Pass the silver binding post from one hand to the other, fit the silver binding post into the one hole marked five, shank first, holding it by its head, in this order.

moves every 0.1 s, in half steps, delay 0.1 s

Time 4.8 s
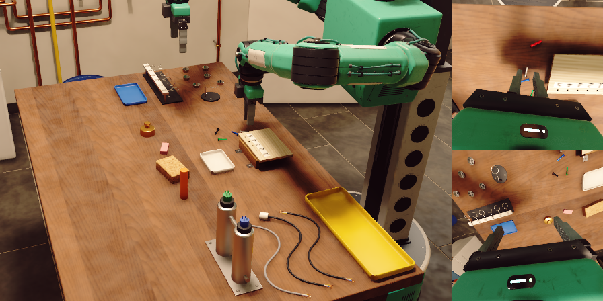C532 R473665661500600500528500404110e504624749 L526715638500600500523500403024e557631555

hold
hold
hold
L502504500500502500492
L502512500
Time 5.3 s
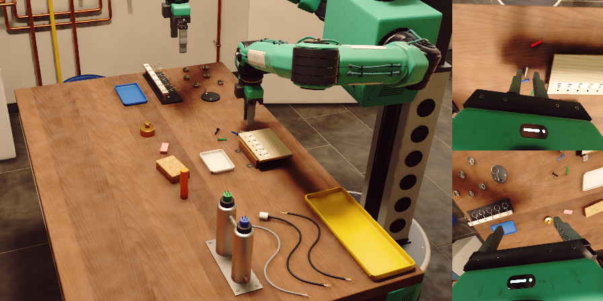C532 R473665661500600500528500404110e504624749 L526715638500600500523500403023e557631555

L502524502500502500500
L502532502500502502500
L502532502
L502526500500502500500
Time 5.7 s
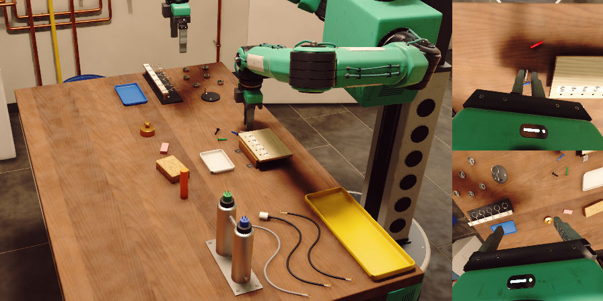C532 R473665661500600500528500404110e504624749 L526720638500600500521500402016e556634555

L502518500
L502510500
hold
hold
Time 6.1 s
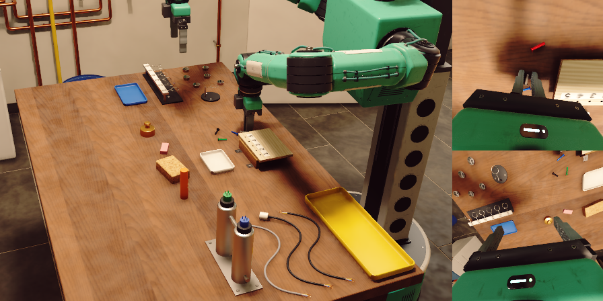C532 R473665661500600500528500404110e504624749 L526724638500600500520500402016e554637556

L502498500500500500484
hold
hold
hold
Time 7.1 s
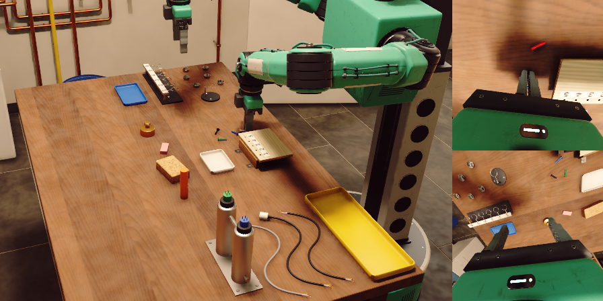C532 R475666659502600501527501404076e503624746 L526723638497600498522499402004e554634557

R564524421513512484470 L495458497486484526500
R566526418513512484500 L497454495484484527500
R566526418513512484500e505512399 L497456493484482527500
R566526418514512482500e511514398 L498460489484482527500
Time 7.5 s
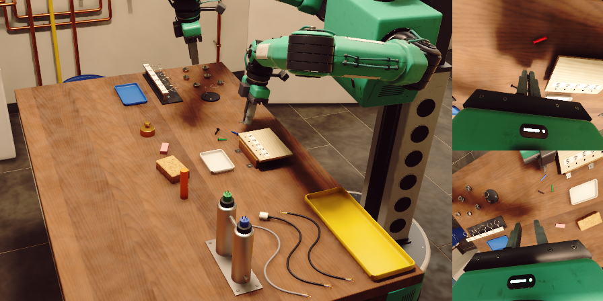C532 R487672643514599510519507402028e502626728 L525715637480597487533494406004e554625561

R569526416514512482500e516520395 L501468476484482527500
R567526416514512482500 L505476464486484528500
R567524416513512484500 L509482455486484528500
R569526416513512484500 L513486450484482527500e505478507
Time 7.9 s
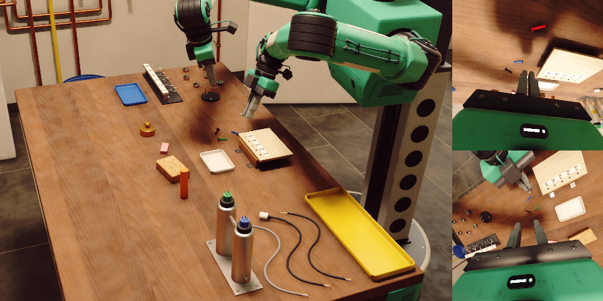C532 R501678625527594519512516402028e506630706 L525708632464589473547493412004e555617565

R568526418514512482500 L513486448482480527500e502480511
R565526424514512482500 L513486448482482527500e500486508
R561530441513512484500 L513488448484482527500e501494506
R557534463513512484500 L515486450484482527500e496498507
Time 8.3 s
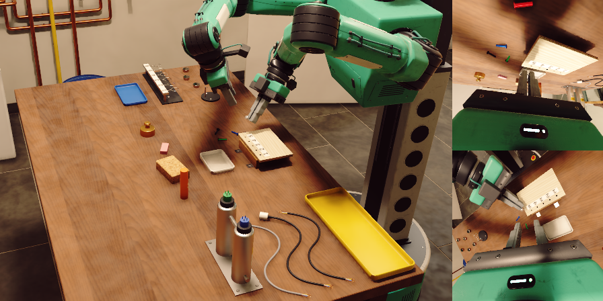C532 R515683607541587526506525403028e514637684 L527706621452577458559494420004e556613566

R549538490513512484500 L514486454484484527500e494500509
R541538511511512486500 L511486457487486524500e496500511
R531532517509508488500 L510490470488488518500
R519518514506504493500 L508494481492492511500
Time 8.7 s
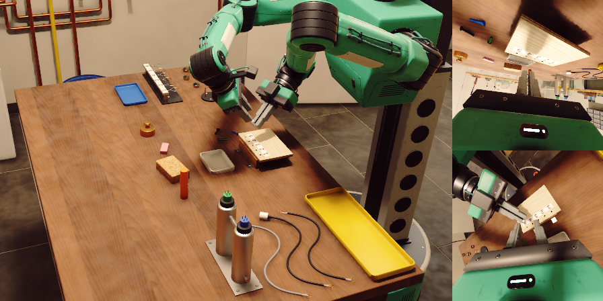C532 R526692603554578530501535407028e516647678 L530703609443560444570499429004e555612568

R511508506503502496500 L504496491497496505500
hold
hold
R501498504
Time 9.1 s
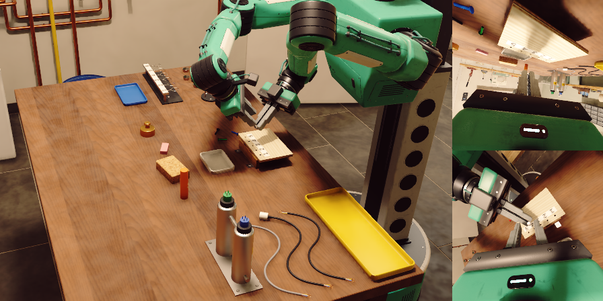C532 R528694604557576531500537407028e516648679 L530702607443557441572500430004e555612568

hold
hold
R503498505
R503496507 L503500505
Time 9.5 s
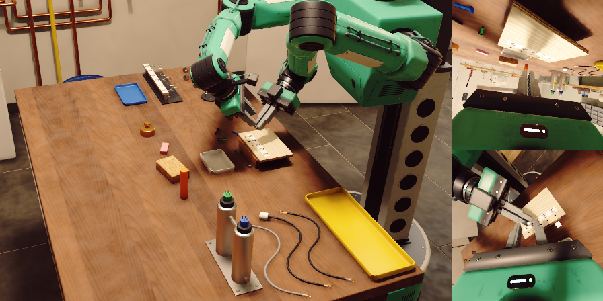C532 R528694604557576531500537407028e515648679 L530702607443557441572500430004e555612568

hold
hold
hold
R504502501500500500494
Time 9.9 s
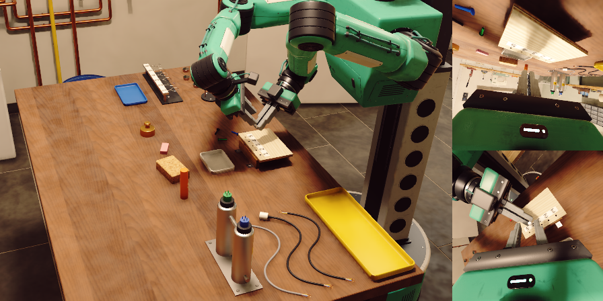C532 R528694605557576531500537407028e515648679 L530703608443557441572500430004e555613569

R506504501
R510508502498502500496
R512510502498502498500
R510508502
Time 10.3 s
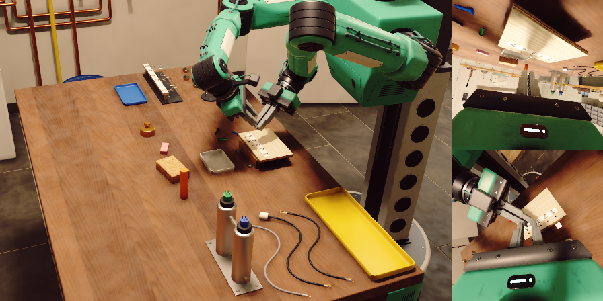C532 R529695605557576531500537407017e515649680 L530703607443557441572500430004e555613569

R508506502
hold
hold
R502498502498500500494
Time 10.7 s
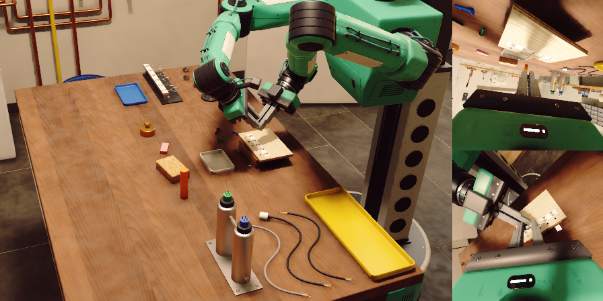C532 R530697604558576530500537407017e515650680 L530703607443557441572500430004e555613569

hold
R502498502500500500497
hold
R502498502500500500497
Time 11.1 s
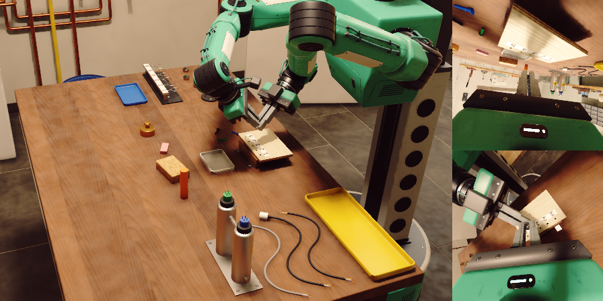C532 R530697605558576530500537407009e515650680 L530703607443557441572500430004e555613569

hold
hold
L502498502500500500513
hold
hold
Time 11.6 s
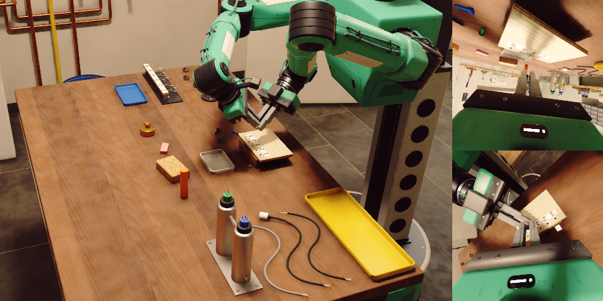C532 R530697605558576530500537407009e515650680 L530703607443557441572500431016e555613569

hold
R502498502500500502500 L503502505498500500509
R502498502499500504500 L505508507
R499500504498500510500 L511516504500500500500
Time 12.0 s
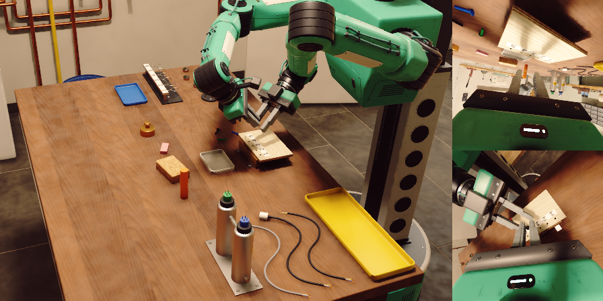C532 R530697604557576530500537407009e515650680 L531704608443557441572499431026e554614570

R497502505497498514500 L521526498502500500500
R493508513498496518500 L532530486502500498500
R489518524498496520500e487482522 L539526471e505516478
R487526534498498520500e483484531 L535520469500498498500e509510477
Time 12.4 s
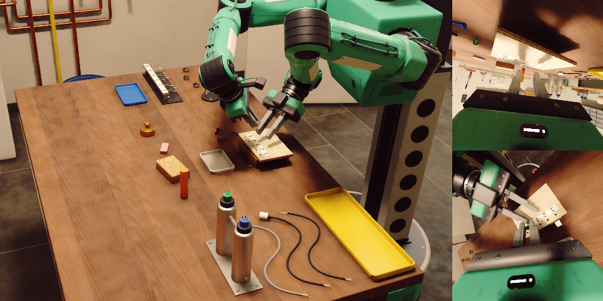C532 R529699606548582530498535406009e514648682 L535709606443558441572500431026e552618569

R485530540498498518500e481490533 L525514479
R485530534498496518500 L514512491
R488526520496496518500 L507510497500500500500
R496520509497496516500 L502508500
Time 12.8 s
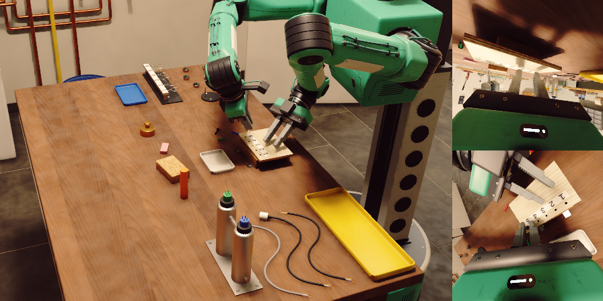C532 R525706613534589529495533406009e510644689 L540713601444558441572500431026e553620566

R499512504499498512500 L502506500
R500504502500500508500 L502506502
L502506502
R500500502
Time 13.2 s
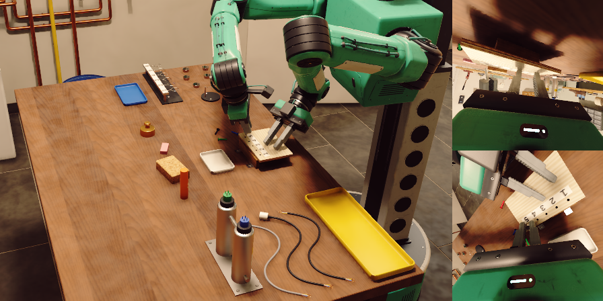C532 R525708613528591529494532406009e510643689 L540713601444558441572500431026e552621566

R500500502
hold
L502506500
hold
hold
hold
R502498500
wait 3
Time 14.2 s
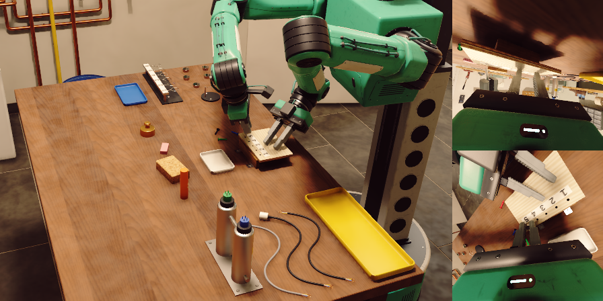C532 R525708613528591529494532406009e510643689 L540713601443557441572500431026e552622566

R500504502498500502495
R500508502495498503500
R500508502
R500504502
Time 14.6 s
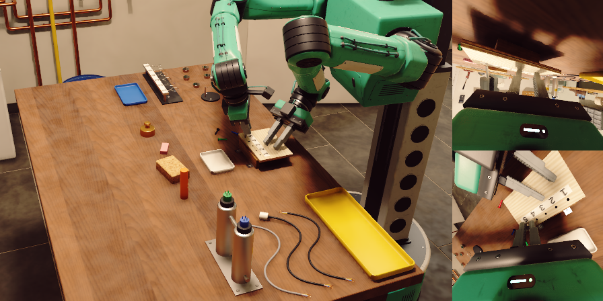C532 R525709613527592528494530405009e509644690 L540713601443557441572500431026e552622566

R502502500
R502500498
hold
R500500498498500500500
